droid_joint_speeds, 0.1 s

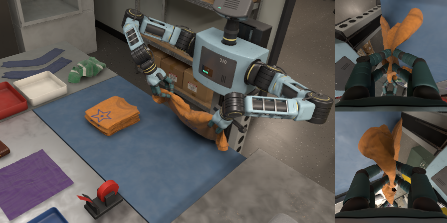R joints 117 51 -110 116 -41 74 60, 339 -85 198, -37 42 -83, -91 0 41, 0, tips 18 -10 129, 19 6 128, -19 9 129, -19 -7 128. L joints 114 68 -104 110 -45 94 49, 356 210 219, -37 -43 -83, 91 -1 -41, 0, tips 19 8 128, 19 -5 128, -19 -7 129, -19 7 128. Torso joints 638. Base. Camera 1217 715 994, -59 -53 -60, -70 71 7

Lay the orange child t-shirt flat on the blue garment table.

[-0.13, -0.08, -0.03, -0.20, -0.10, -0.06, -0.17, 1.00, 0.000, 0.000, 0.000, 0.000, 0.000, 0.000, 0.000, 0.000, 0.000, 0.000, 0.000, 0.000, -0.15, -0.15, -0.02, -0.22, -0.11, -0.13, -0.20, 1.00, 0.000, 0.000, 0.000, 0.000, 0.000, 0.000, 0.000, 0.000, 0.000, 0.000, 0.000, 0.000, 0.000, 0.000, 0.000, 0.00]
